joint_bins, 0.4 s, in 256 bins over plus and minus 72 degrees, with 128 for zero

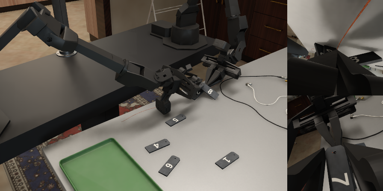R joints 57 51 72 -65 -30 -122, 364 158 75, 8 95 -30, 99 -12 -10, 24. L joints 14 26 128 87 56 -149, 366 221 26, 0 -85 -52, 100 0 -1, 0. Camera 824 -529 535, -61 58 -54, 69 72 0

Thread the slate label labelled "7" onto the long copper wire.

130 133 113 85 137 174 54 128 128 128 128 128 128 0
